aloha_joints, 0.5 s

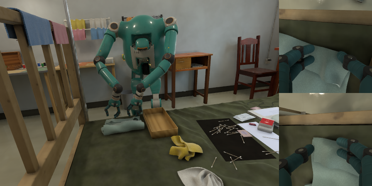R joints 55 31 -73 64 41 -74 -50, 407 -242 48, -5 -34 -94, -31 90 -31, 41, tips 0 -30 145, 12 28 146, -12 29 146. L joints 62 9 -83 49 68 -40 -18, 379 -75 40, -5 -34 -94, -32 90 -30, 41, tips 0 30 145, 12 -28 147, -12 -28 146. Torso joints 426. Base. Camera 1486 151 597, -94 -14 -32, -12 99 -6
[1.090, 0.150, -1.445, 0.851, 1.188, -0.699, -0.310, 0.32, 0.000, 0.030, 0.145, 0.012, -0.028, 0.147, -0.012, -0.028, 0.146, 0.967, 0.534, -1.280, 1.117, 0.721, -1.286, -0.871, 0.32, 0.000, -0.030, 0.145, 0.012, 0.028, 0.146, -0.012, 0.029, 0.146, 0.426, 0.000, 0.000, 0.000]

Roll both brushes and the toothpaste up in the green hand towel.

[1.121, 0.245, -1.459, 1.062, 1.105, -0.764, -0.165, 0.32, 0.000, 0.030, 0.145, 0.012, -0.028, 0.147, -0.012, -0.029, 0.147, 0.979, 0.597, -1.254, 1.262, 0.734, -1.367, -0.822, 0.31, 0.000, -0.029, 0.146, 0.012, 0.029, 0.147, -0.012, 0.027, 0.146, 0.426, 0.000, 0.000, 0.000]
